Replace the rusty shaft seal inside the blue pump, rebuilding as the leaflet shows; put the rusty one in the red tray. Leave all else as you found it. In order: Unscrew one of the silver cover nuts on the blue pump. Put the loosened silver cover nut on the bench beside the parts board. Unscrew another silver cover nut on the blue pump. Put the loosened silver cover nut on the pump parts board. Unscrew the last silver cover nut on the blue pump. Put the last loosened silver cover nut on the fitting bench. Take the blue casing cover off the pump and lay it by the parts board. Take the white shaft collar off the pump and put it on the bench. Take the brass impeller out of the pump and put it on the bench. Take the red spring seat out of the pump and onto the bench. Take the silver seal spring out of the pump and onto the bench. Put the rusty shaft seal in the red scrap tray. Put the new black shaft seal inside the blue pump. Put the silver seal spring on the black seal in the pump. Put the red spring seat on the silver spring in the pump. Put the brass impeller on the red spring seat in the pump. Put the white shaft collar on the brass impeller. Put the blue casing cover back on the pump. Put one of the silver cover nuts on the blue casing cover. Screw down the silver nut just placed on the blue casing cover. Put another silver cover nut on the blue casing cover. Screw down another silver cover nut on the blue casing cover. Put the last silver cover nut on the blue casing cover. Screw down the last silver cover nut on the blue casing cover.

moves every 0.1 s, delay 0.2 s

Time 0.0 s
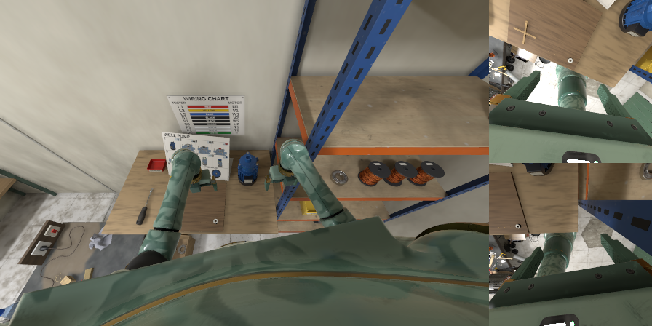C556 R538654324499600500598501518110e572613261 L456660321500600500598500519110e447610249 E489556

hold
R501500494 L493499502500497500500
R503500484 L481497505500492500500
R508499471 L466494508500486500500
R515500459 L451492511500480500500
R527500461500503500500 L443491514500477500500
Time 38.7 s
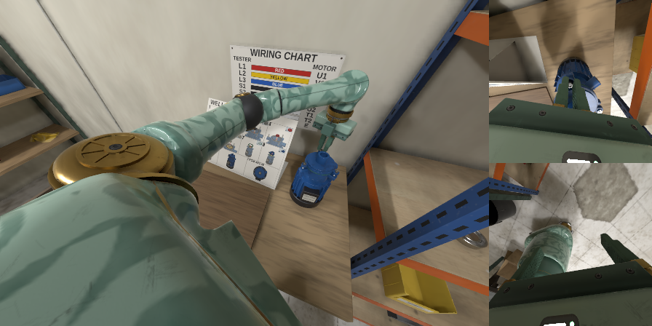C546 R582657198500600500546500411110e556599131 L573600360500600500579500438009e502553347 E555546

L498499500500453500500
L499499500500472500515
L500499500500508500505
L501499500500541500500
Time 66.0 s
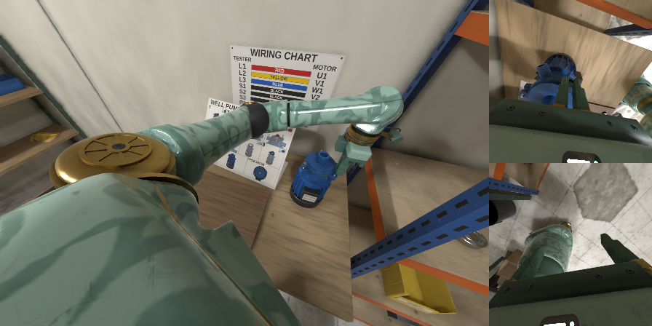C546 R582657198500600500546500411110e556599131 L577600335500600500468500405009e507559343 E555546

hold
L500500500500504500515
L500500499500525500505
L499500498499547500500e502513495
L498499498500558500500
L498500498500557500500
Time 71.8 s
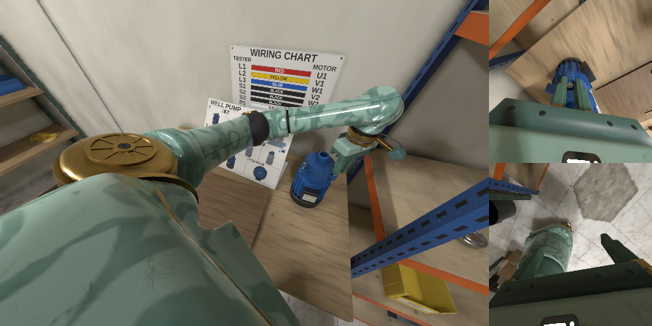C546 R582657198500600500546500411110e556599131 L577600334500600500402500479009e508565341 E555546

L502500501500443500500
L501500502500442500500
L501500502500453501500e500492503
L500500501500471501514
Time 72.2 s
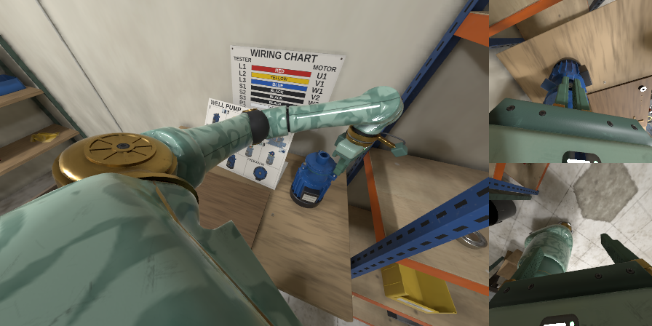C546 R582657198500600500546500411110e556599131 L577600334500600500432500427009e507560343 E555546

L500500500500507500505
L499500499500541499500
L498499498500557499500
L498499498500558500500e502514494
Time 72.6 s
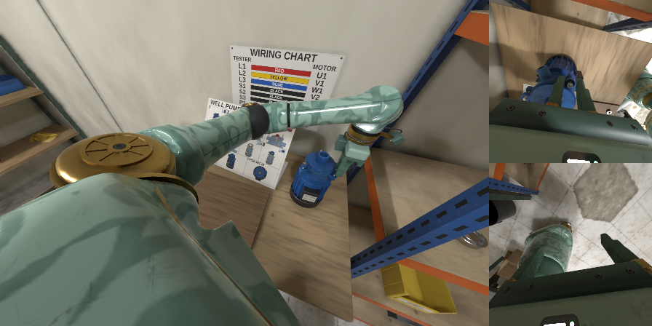C546 R582657198500600500546500411110e556599131 L577600334500600499437500422014e507561343 E555546

L498500498500547500500
L499500499500529500486
L500499500501493500500
L501499501501459500500
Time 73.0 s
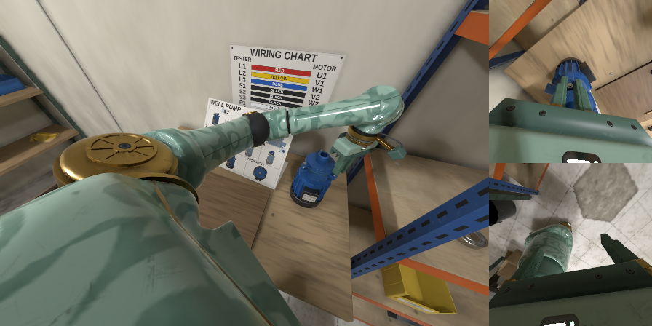C546 R582657198500600500546500411110e556599131 L577600334500600499403500475010e507565341 E555546

L502499501500443500500e498487505
L501499502500442500500
L501499502500453500500
L500499501500467500500
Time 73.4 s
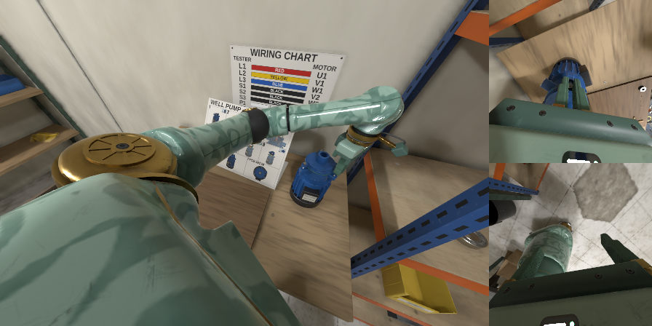C546 R582657198500600500546500411110e556599131 L577600334500600500440500420009e507560343 E555546

L500499501500483500500
L500499500500494500500
hold
hold
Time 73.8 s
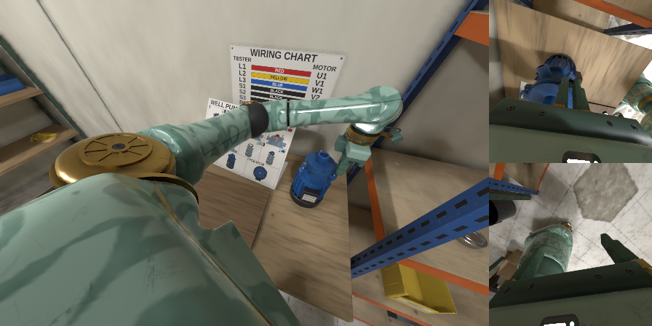C546 R582657198500600500546500411110e556599131 L577600334500600500468500405009e507558344 E555546

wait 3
L500498500
hold
hold
L499498499500525500514e502507497
L499498498500550500505
L498499498500559500500
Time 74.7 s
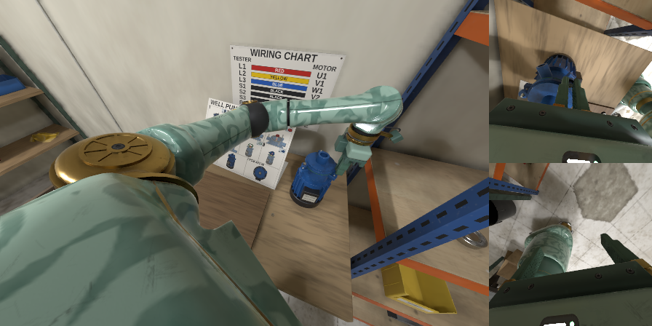C546 R582657198500600500546500411110e556599131 L577600334500600500455500411017e507559343 E555546

L498501498500557500500
L498500499500547500500e501513495
L499500499500529500486
L500500500500492500500
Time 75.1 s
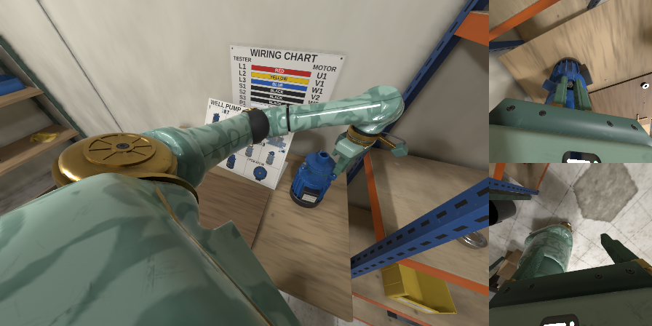C546 R582657198500600500546500411110e556599131 L577600334500600500404500471014e508564341 E555546

L501500500500459500500
L502500501500443500500
L502500501500442500500e499488504
L501500501500453501500
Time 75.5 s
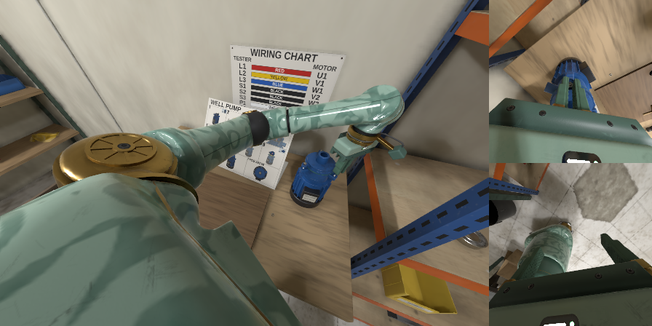C546 R582657198500600500546500411110e556599131 L577600334500600500424500435009e507561342 E555546

L501500501500471501514
L500500499500507500505
L499500498500541499500
L498499498500557499500e501515495
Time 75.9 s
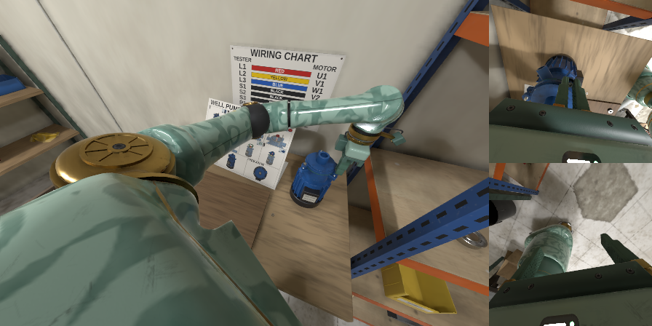C546 R582657198500600500546500411110e556599131 L578600335500600500460500408023e507559343 E555546

L498499499500558500500
L498500499500547500500
L499500500500529500486
L500500500500493500500
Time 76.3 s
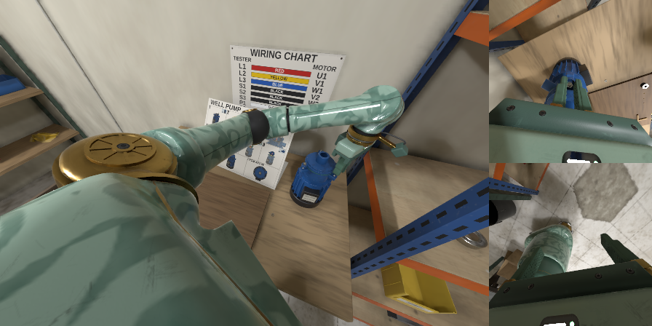C546 R582657198500600500546500411110e556599131 L577600334500600500404500471014e507564341 E555546

L501500500500459500500e500493503
L501500501500443500500
L501500502500442501500
L501500502500453501500
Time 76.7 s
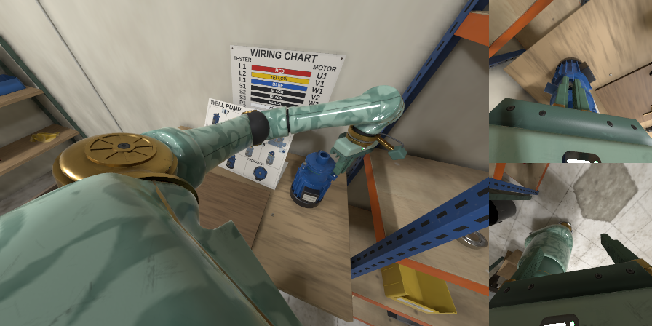C546 R582657198500600500546500411110e556599131 L577600334500600500425500434009e507562342 E555546

L500500501500471500514
L500500500500508500505
L499500499500541500500e502511496
L498499498500557500500
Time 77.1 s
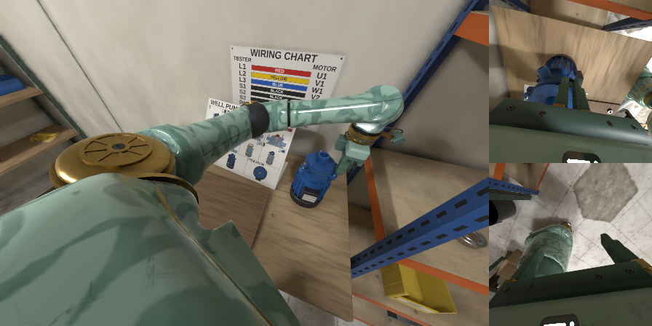C546 R582657198500600500546500411110e556599131 L577600334500600500453500412014e507559343 E555546

L498499498500558500500
L498499498500547499500
L498500499500529499486e500510496
L500500500500492500500
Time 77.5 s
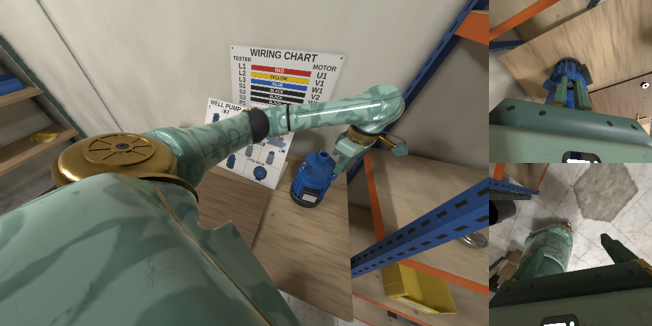C546 R582657198500600500546500411110e556599131 L577600334500600500407500464014e507564341 E555546

L501500501500458501500
L502500501500443501500
L501500502501442501500e499488504
L501500502501454500500
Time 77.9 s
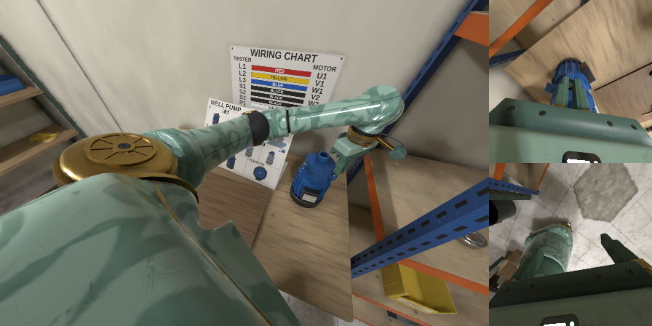C546 R582657198500600500546500411110e556599131 L577600334500600499425500434009e507561342 E555546

L500500501500471500514
L499500500500507500505
L499499499500541500500
L499499498500557499500
